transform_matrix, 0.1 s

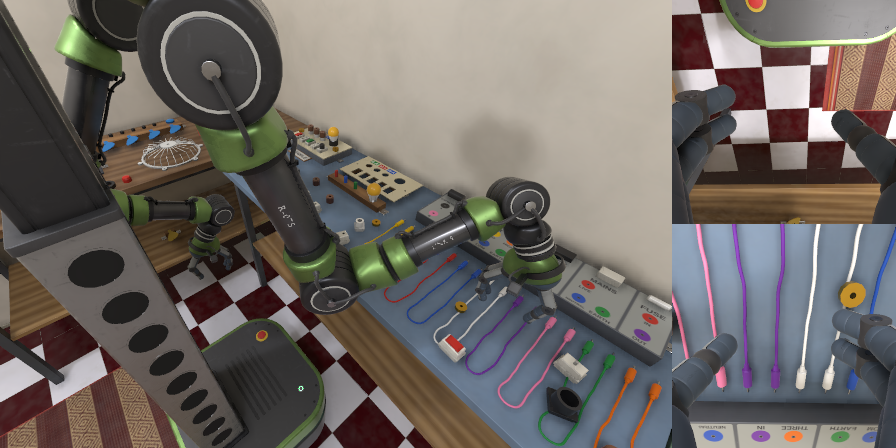R 456 -504 885, -1 2 -100, -12 99 3, 68, tips 0 -43 146, 12 42 147, -12 42 147. L 93 230 625, 0 0 -100, -99 12 0, 69, tips 0 44 145, 12 -42 147, -12 -42 147. Base. Camera -44 -555 1413, 50 57 -65, 75 -66 0
right matrix: -0.992 -0.123 -0.007 0.456 -0.123 0.992 0.024 -0.504 0.004 0.025 -1.000 0.885; gripper: 0.068; thumb: 0.000 -0.043 0.146; index: 0.012 0.042 0.147; middle: -0.012 0.042 0.147
left matrix: -0.121 -0.993 -0.002 0.093 -0.993 0.121 0.004 0.230 -0.003 0.002 -1.000 0.625; gripper: 0.069; thumb: 0.000 0.044 0.145; index: 0.012 -0.042 0.147; middle: -0.012 -0.042 0.147
base: 0.000 0.000 0.000

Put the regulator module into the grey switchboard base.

right matrix: -1.000 -0.006 -0.001 0.463 -0.006 1.000 0.017 -0.592 0.001 0.017 -1.000 0.885; thumb: 0.000 -0.044 0.145
left matrix: -0.121 -0.993 -0.002 0.093 -0.993 0.121 0.005 0.230 -0.004 0.002 -1.000 0.625; gripper: 0.070; thumb: 0.000 0.045 0.145; index: 0.012 -0.043 0.147; middle: -0.012 -0.043 0.147
